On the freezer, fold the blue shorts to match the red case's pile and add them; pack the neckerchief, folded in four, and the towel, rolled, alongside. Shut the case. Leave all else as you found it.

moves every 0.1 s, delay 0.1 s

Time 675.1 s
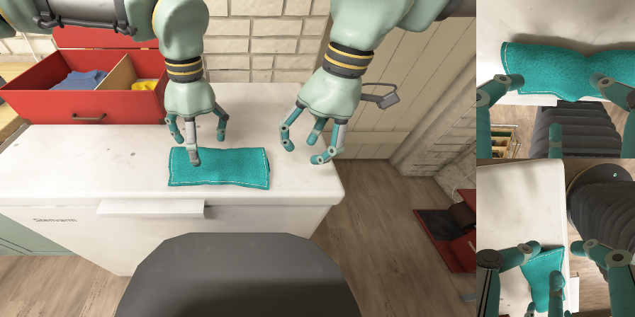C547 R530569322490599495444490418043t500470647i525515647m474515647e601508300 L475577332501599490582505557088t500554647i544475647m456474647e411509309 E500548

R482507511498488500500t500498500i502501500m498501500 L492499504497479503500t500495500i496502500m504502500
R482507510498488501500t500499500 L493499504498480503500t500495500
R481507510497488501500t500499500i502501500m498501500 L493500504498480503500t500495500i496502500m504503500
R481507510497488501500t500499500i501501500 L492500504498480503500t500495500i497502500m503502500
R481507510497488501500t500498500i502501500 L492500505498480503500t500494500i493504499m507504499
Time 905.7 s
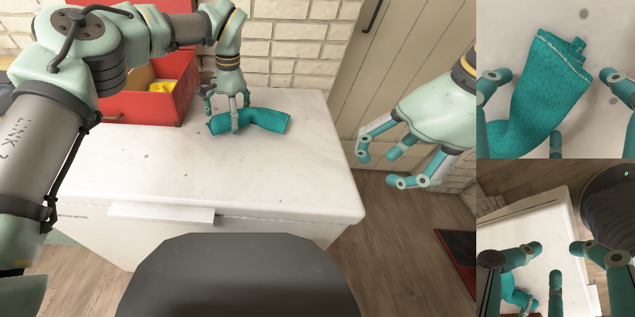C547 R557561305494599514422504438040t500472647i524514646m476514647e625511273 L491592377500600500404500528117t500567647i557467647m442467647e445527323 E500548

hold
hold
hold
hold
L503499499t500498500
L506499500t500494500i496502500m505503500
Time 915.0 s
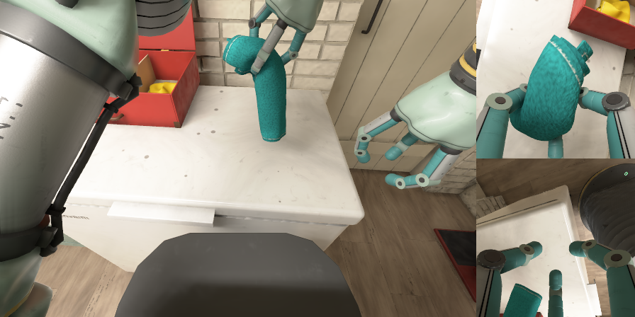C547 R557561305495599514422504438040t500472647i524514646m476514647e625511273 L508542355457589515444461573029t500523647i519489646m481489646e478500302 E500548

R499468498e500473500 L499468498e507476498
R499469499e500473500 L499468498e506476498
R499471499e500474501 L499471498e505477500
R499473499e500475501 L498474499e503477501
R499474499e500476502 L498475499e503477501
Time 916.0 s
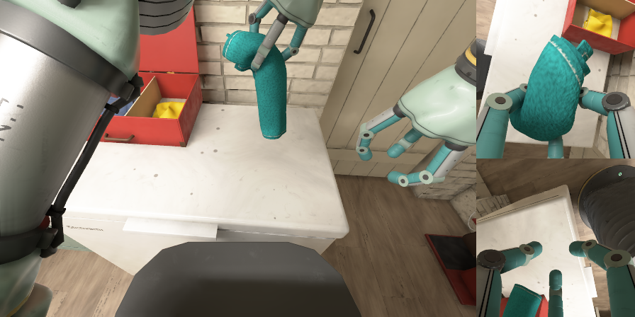C547 R557559305495599514422504438040t500472647i524514646m476514647e624510273 L508541355457589515444461573029t500523647i519489646m481489646e479499302 E500548

R498477499e501477502 L498478498e501479503
R498484499e501483502 L498484498e500484504
Le501492504
hold
hold
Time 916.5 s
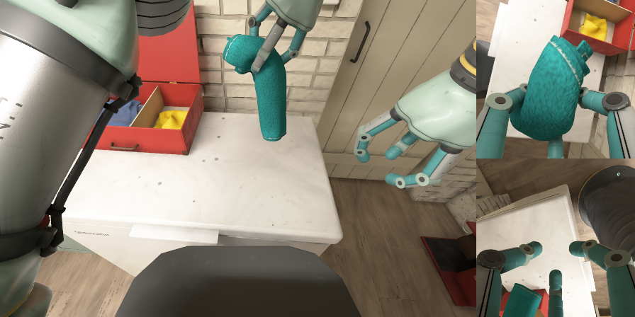C547 R557561305495599514422504438040t500472647i524514646m476514647e625511273 L508542355457589515444461573029t500523647i519489646m481489646e478500303 E500548

hold
hold
hold
hold
hold
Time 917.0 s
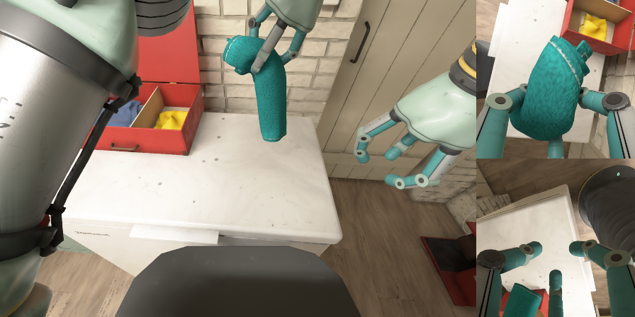C547 R557561305494599514422504438040t500472647i524514646m476514647e625511273 L508542355457589515444461573029t500523647i519489646m481489646e478500303 E500548

hold
hold
R499498498 B500504496
B499513486
B497526473
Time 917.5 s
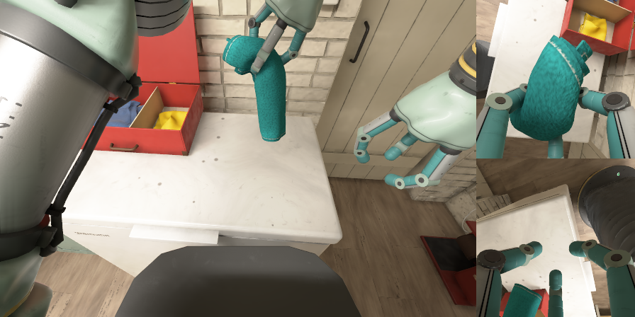C547 R556561305494599514421504438040t500472647i524514646m476514647e624511274 L508542355457589515444461573029t500523647i519489646m481489646e477500302 E500548

B496539460
B496550449
B496558441
B496563436
B496564433
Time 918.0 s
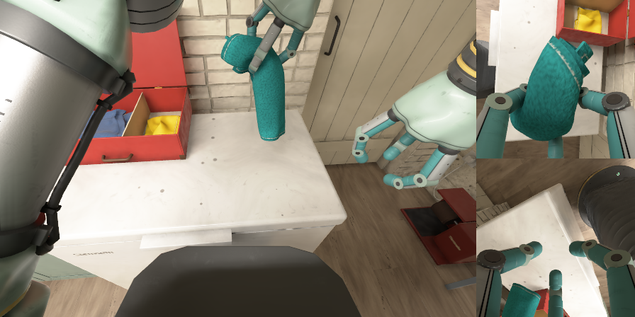C547 R556561305495599514422505438040t500472647i524514646m476514647e626510278 L507542355458589515444461573029t500523647i519489646m481489646e478499303 E500548

B496562434
B497558439
B497551447
B497542457
B497530469
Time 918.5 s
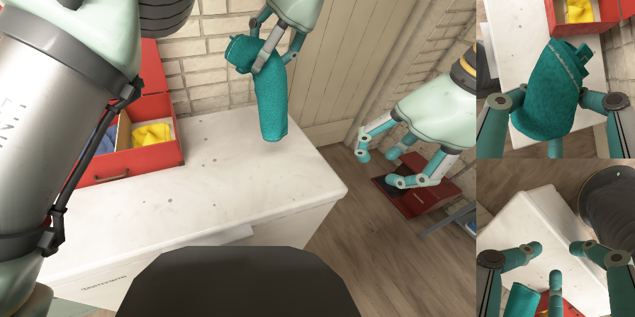C547 R557561305495599514422504438040t500472647i524514646m476514647e627511276 L508542355458589515444461573029t500523647i519489646m481489646e480500303 E500548

B498517482
hold
hold
hold
hold
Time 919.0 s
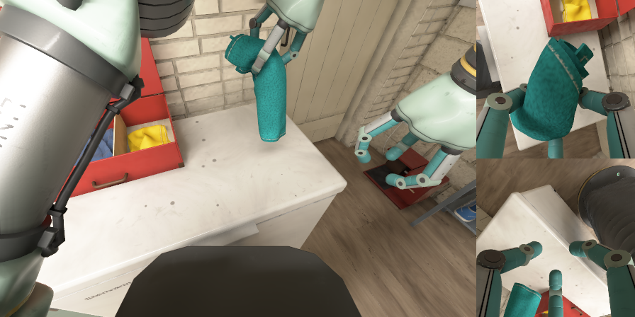C547 R557561305494599514421504438040t500472647i524514646m476514647e625511273 L508542355457589515444461573029t500523647i519489646m481489646e478500303 E500548

hold
hold
hold
hold
hold
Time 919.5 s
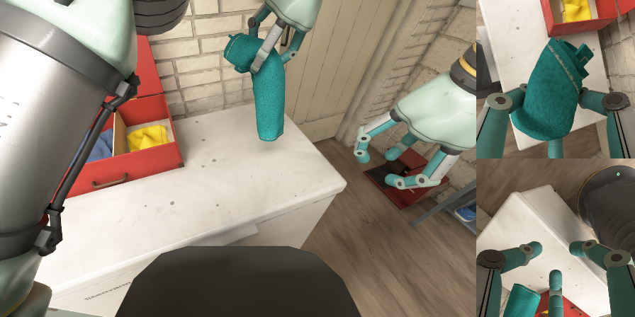C547 R557561305495599514422504438040t500472647i524514646m476514647e625511273 L508542355458589515444461573029t500523647i519489646m481489646e478500303 E500548

hold
hold
hold
hold
hold
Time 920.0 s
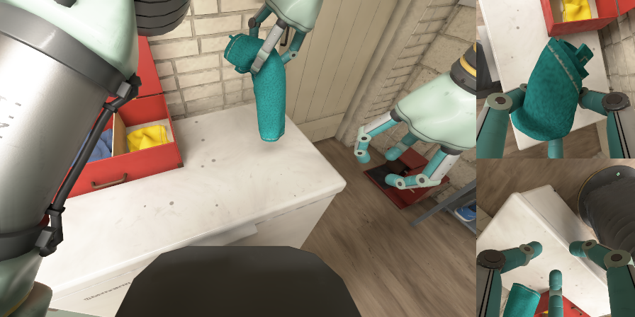C547 R557561305494599514422504438040t500472647i524514646m476514647e625511273 L508542355457589515444461573029t500523647i519489646m481489646e478500303 E500548

hold
hold
L499499498
hold
hold
E510494
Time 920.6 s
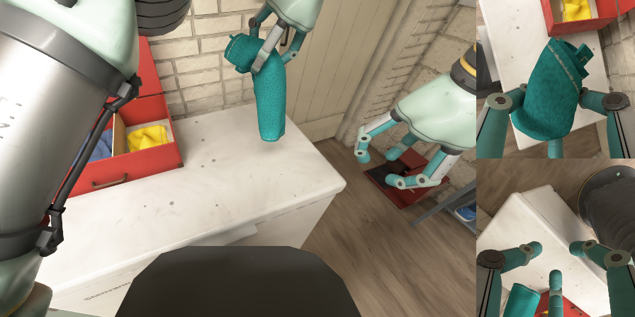C547 R557561305494599514422504438040t500472647i524514646m476514647e625511273 L508542355457589515444461573029t500523647i519489646m481489646e478500302 E500548

E534479
E561463
E576454
E568459
hold
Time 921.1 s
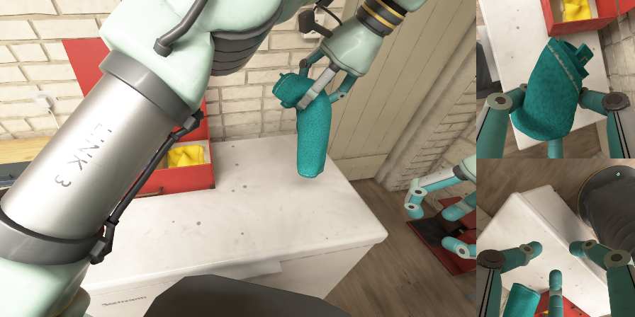C539 R572564287498599515409504459040t500472647i524514646m476514647e631514240 L537545347462589525463461584029t500523647i519489646m481489646e495503303 E514540

hold
hold
hold
hold
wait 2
L494499501500501500500
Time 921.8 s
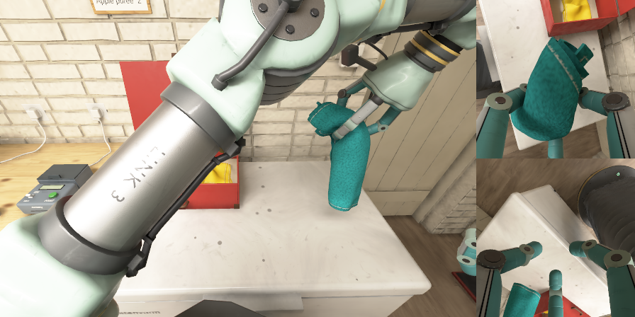C535 R578565278500599515405504469040t500472647i524514646m476514647e631515225 L550546342465589529472461588029t500523647i519489646m481489646e504504302 E520536

L489499504501503500500
L483499508501505501500
L478499511502507501500
L474500514502508501500
L473500516502509501500
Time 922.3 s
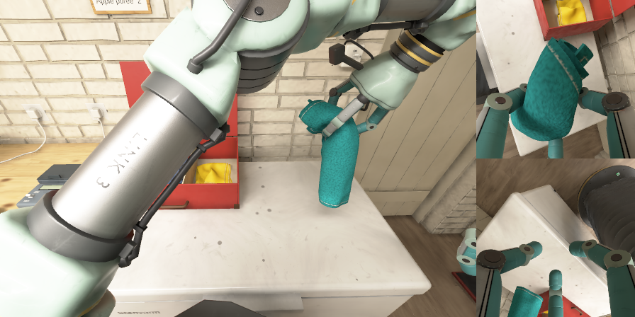C535 R578565278499599515405504469040t500472647i524514646m476514647e631515225 L545547345466588532478459589029t500523647i519489646m481489646e498502306 E520536

L472500517502510502500
R499499499 L472500517502510502500
L472500516502510502500
L472500516502509501500
L471500517503509501500
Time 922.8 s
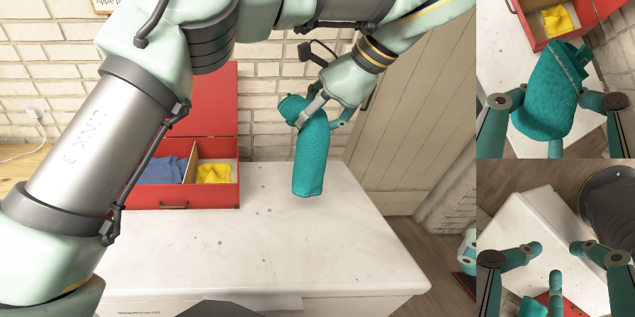C535 R578565278499599515405504469040t500472647i524514646m476514647e631515224 L534547352469586539491456589029t500523647i519489646m481489646e485499313 E520536

L471501517503509502500
L471501517503510502500
L472501517502510502500
L472501517502510502500
L472501517502509502500
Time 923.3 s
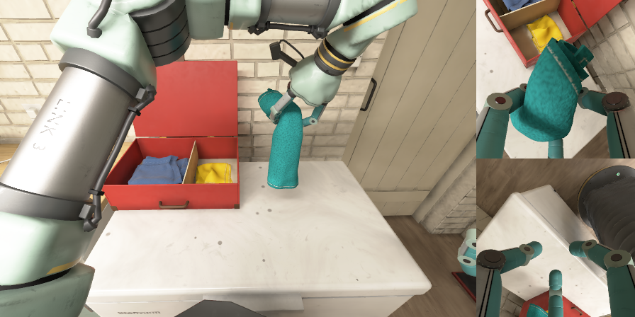C535 R579565278499599515405504469040t500472647i524514646m476514647e632515224 L523548360473584546505453588029t500523647i519489646m481489646e471497318 E520536

L472501517502509501500
L472501517502509501500
L473502517502510501500
L473502517503510501500
L473503518503510500500
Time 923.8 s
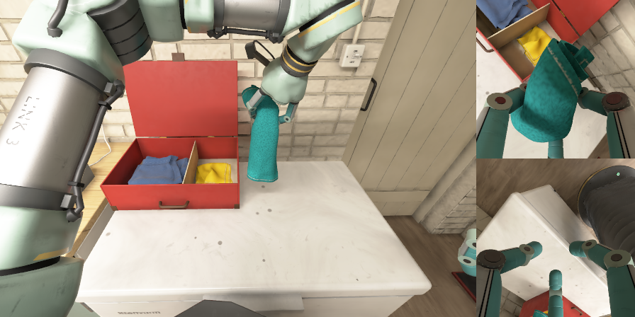C535 R579565278499599515405504469040t500472647i524514646m476514647e632515224 L513549367478582552517451585029t500523647i519489646m481489646e458498322 E520536

L472503518503510500500
L472504517502510500500
L472505517502510500500
L473506517502509499500
L473506517502509499500
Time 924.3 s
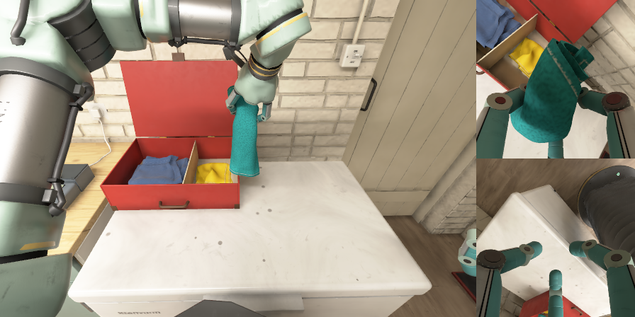C535 R579565278499599515405504469040t500472647i524514646m476514647e632515224 L502551375485580558529448580029t500523647i519489646m481489646e444501325 E520536

L473506518503509499500
L473507518503510500500
L473508517503510500500
L473508517502510500500
L475508517502509499500
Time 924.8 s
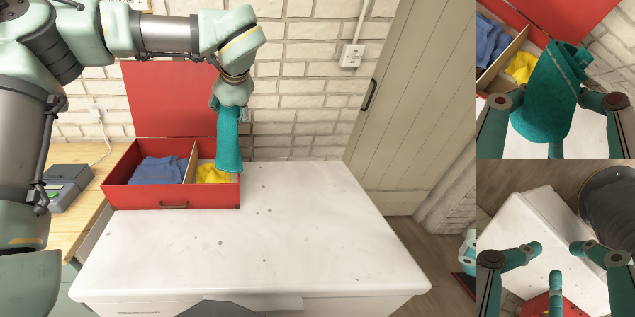C535 R579565278500599515405504469040t500472647i524514646m476514647e632515224 L492554383494578562539445573029t500523647i519489646m481489646e429507326 E520536

L477507516502509499500
L481506513502507500500
L484504509502506500500
L490502505
hold
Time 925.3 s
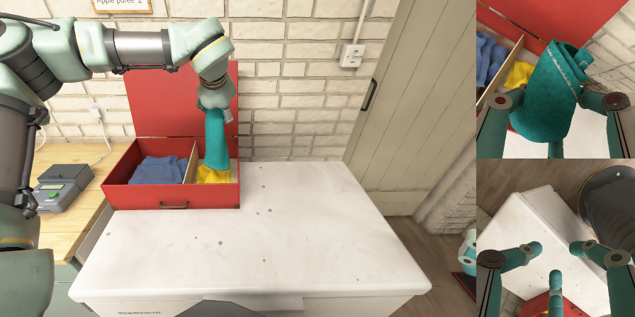C535 R579565278500599515405504469040t500472647i524514646m476514647e632515224 L484557389501577564547443567029t500523647i519489646m481489646e418513326 E520536

hold
hold
hold
hold
L500499499
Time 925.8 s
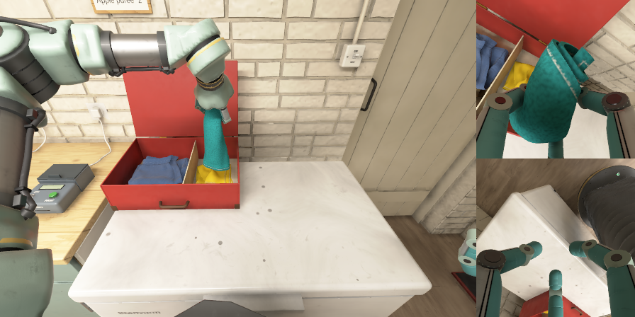C535 R579565278500599515405504469040t500472647i524514646m476514647e632515224 L483558389502576565547442567029t500523647i519489646m481489646e416514326 E520536

hold
L501499499
hold
hold
hold
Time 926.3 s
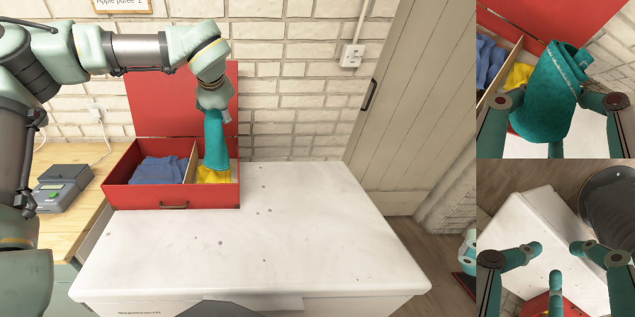C535 R579565278500599515405504469040t500472647i524514646m476514647e632515224 L484558389502576565547442567029t500523647i519489646m481489646e417514326 E520536

hold
hold
hold
hold
L499501499
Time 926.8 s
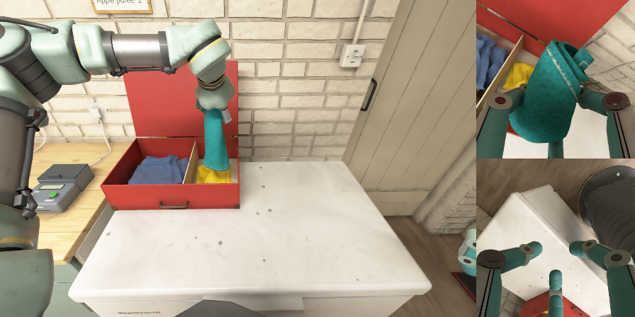C535 R579565278500599515405504469040t500472647i524514646m476514647e632515224 L484558389502576565547442567029t500523647i519489646m481489646e417514326 E520536

L500504499
L500508499
L501511499
L501514499
L502516499
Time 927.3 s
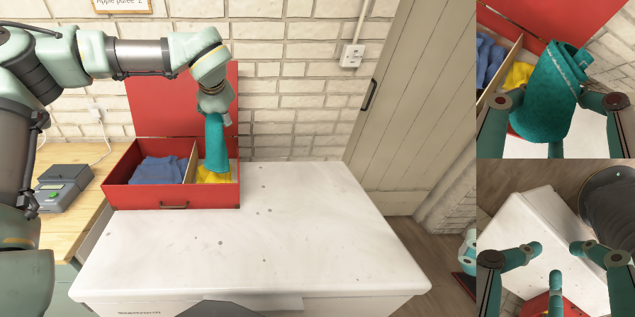C535 R579565278500599515405504469040t500472647i524514646m476514647e632515224 L484561390502576565547442567029t500523647i519489646m481489646e417515327 E520536

L502517499
L502517499
L502517499
L502517499
L502517499
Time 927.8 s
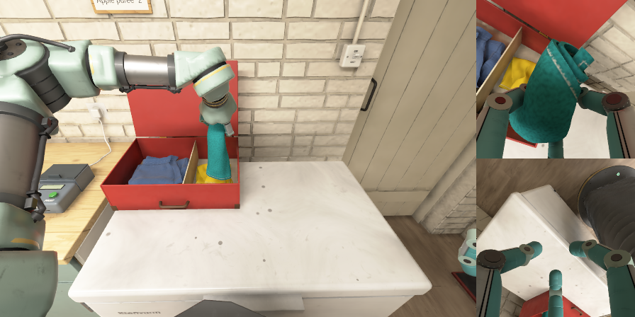C535 R579565278500599515405504469040t500472647i524514646m476514647e632515224 L485568390502576565547442567029t500523647i519489646m481489646e417518329 E520536

L503517499
L503517499
L504516499500500499500
L503517499
L504517498
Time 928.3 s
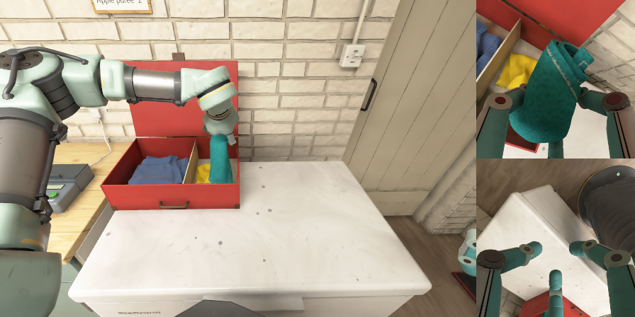C535 R579565278500599515405504469040t500472647i524514646m476514647e632515224 L487576390502576565547442567029t500523647i519489646m481489646e418522331 E520536

L503517498
L503517498500501499500
L503516499
L503516499
L502516499
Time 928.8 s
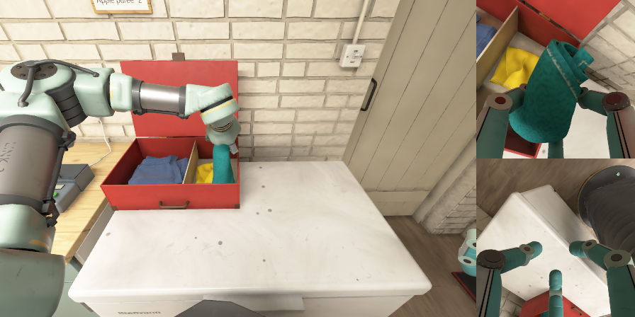C535 R579565278500599515405504469040t500472647i524514646m476514647e632515224 L488583390503576564547442567029t500523647i519489646m481489646e419527333 E520536

L502517499
L501517501499500500500
L501516504498500500500
L499514508498500499500
L499511511498500499500
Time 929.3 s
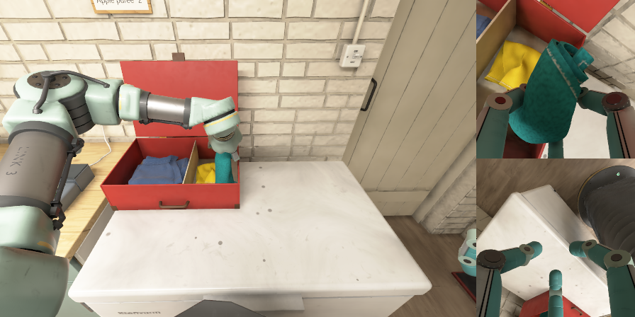C535 R579565278500599515405504469040t500472647i524514646m476514647e632515224 L489591390503577563547443567029t500523647i519489646m481489646e420531335 E520536

L497508513497500499500
L497507515497501498500
L497507516497501498500
L497508515497501498500
L497508515497501498500
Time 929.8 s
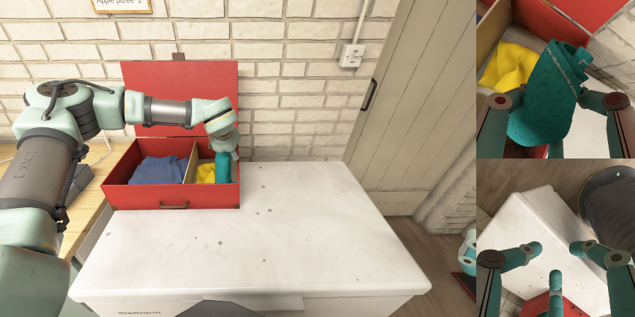C535 R579565278500599515405504469040t500472647i524514646m476514647e632515224 L489595397505580560546445569029t500523647i519489646m481489646e421535336 E520536

L497508514497501498500
L497509513497501498500
L497508512497500498500
L498507509497500499500
L498505507498500499500
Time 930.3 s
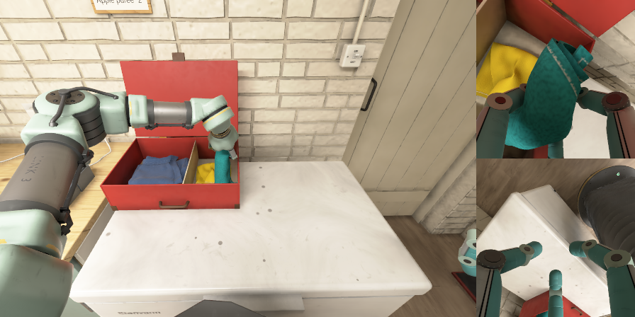C535 R579565278500599515405504469040t500472647i524514646m476514647e632515224 L488599402508582556546447571029t500523647i519489646m481489646e421539336 E520536

L499503504
hold
hold
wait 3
L499500500499500500500
L498502501498501500500
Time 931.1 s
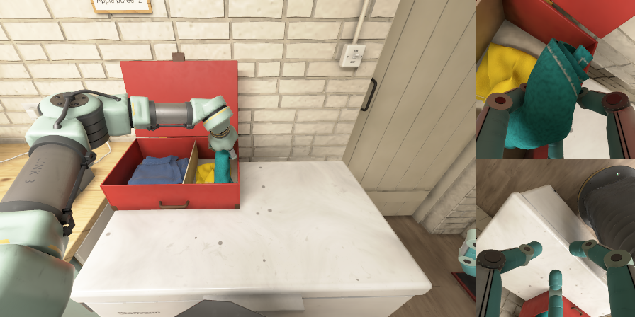C535 R579565278500599515405504469040t500472647i524514646m476514647e632515224 L488601404509583555545447572029t500523647i519489646m481489646e422540337 E520536

L498504503497501499500
L497506505
L497507506497500499500
L497508507496500498500
L498509507496501498500
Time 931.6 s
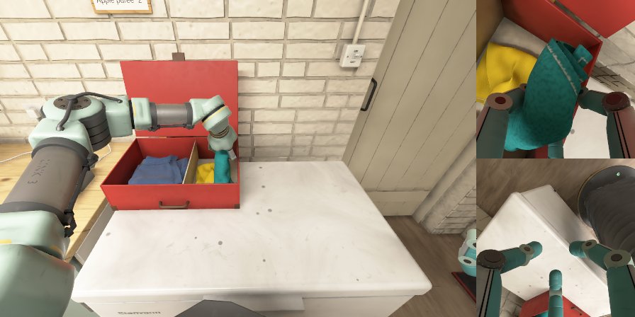C535 R579565278500599515405504469040t500472647i524514646m476514647e632515224 L487603406510585552545450573029t500523647i519489646m481489646e422542337 E520536

L498510506496501498500
L498510506496501499500
L498510506496501499500
L498511505496500499500
L498511505496500498500
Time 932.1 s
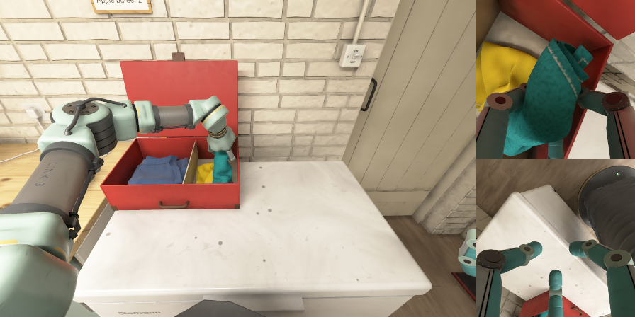C535 R579565278500599515405504469040t500472647i524514646m476514647e632515224 L486608409512588547545453576029t500523647i519489646m481489646e424545338 E520536

L498510504495501498500
L498511504494501498500
L499510504494501499500
L499511504495501499500
L499511504495500499500
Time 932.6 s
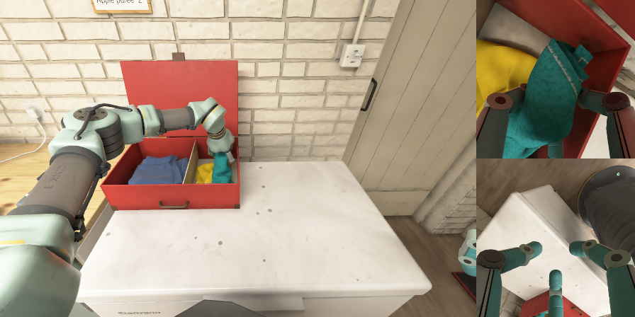C535 R579565278500599515405504469040t500472647i524514646m476514647e632515224 L486613411515591540545458579028t500523647i519489646m481489646e426549339 E520536

L499510503495500498500
L499508502
L499506501497501499500
hold
hold
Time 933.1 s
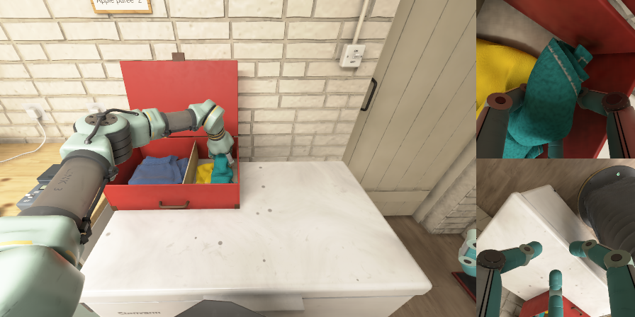C535 R579565278500599515405504469040t500472647i524514646m476514647e632515224 L486617412516593534545462581028t500523647i519489646m481489646e429552340 E520536

hold
hold
L499496498501499500500
L499493498501499501500
L499489497502498501500
L499485496503498502500
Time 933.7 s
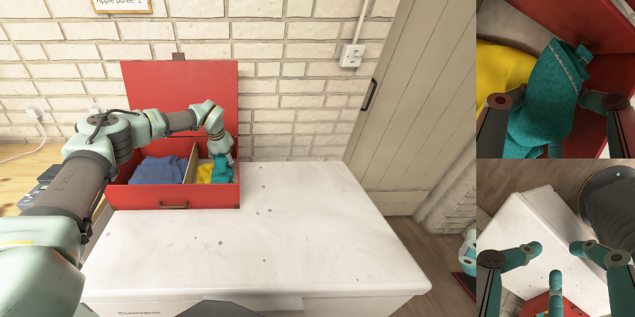C535 R579565278500599515405504469040t500472647i524514646m476514647e632515224 L486617412516593534545463581028t500523647i519489646m481489646e429552340 E520536

L499483494504498502500
L499482493504498502500
L499481493504498503500
L498481493504497503500
L499481492503497503500
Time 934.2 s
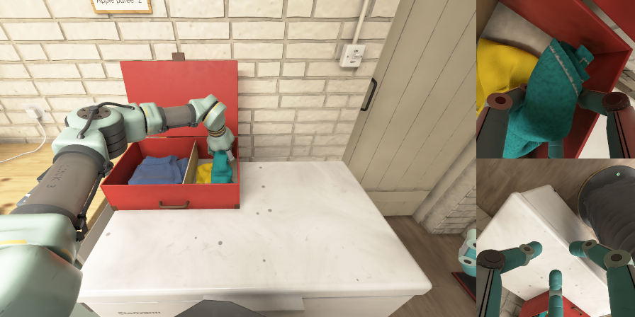C535 R579565278500599515405504469040t500472647i524514646m476514647e632515224 L485611411513591538544460581028t500523647i519489646m481489646e427547339 E520536

L499482492503497502500
L499482491502497502500
L498483490502496502500
L498482489502496502500
L498482489502496502500
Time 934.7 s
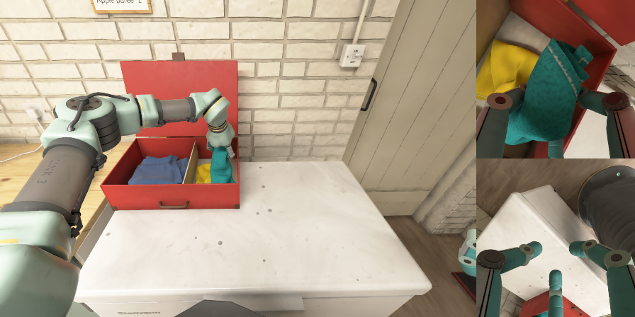C535 R579565278500599515405504469040t500472647i524514646m476514647e632515224 L485604408508590542541458581028t500523647i519489646m481489646e426542338 E520536

L499482489502497502500
L499483488502497502500
L498484487502496502500
L498484487502496502500
L498485487502496502500
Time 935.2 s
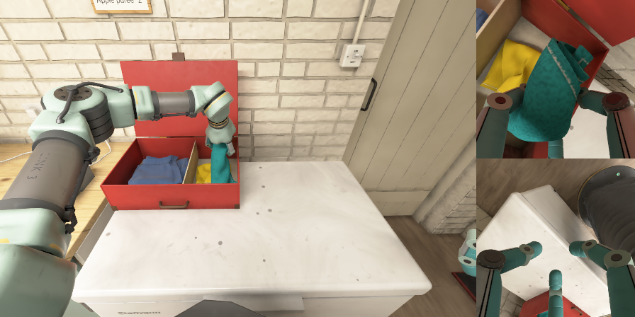C535 R579565278500599515405504469040t500472647i524514646m476514647e632515224 L484597404503589545538457582028t500523647i519489646m481489646e424537337 E520536

L498485487502496501500
L497485486501495502500
L497485486501495502500
L498486485501494502500
L498487485501494502500
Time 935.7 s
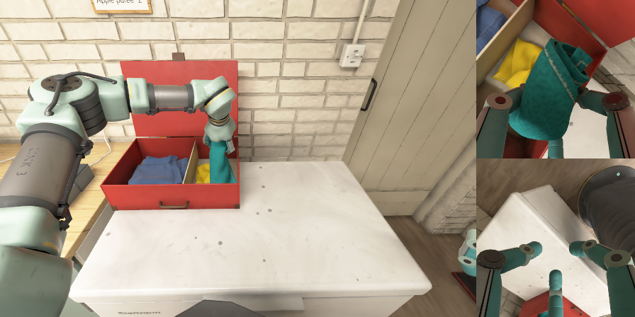C535 R579565278500599515405504469040t500472647i524514646m476514647e632515224 L483592399498588548534456583028t500523647i519489646m481489646e424532336 E520536

L498487485501494501500
L498487484501494501500
L497487485501495501500
L497489485501495502500
L497491488501496502500
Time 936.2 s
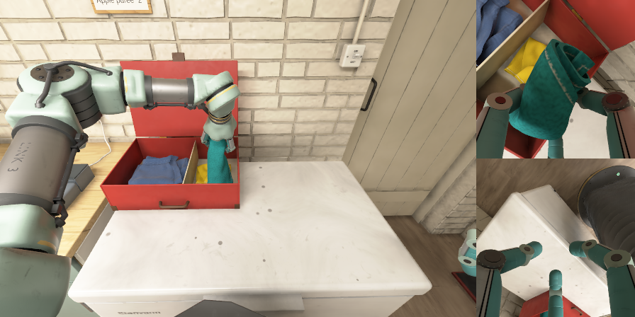C535 R579565278500599515405504469040t500472647i524514646m476514647e632515224 L483587393492587549528455585028t500523647i519489646m481489646e424527334 E520536

L498493490500496501500
L499495493
hold
hold
hold
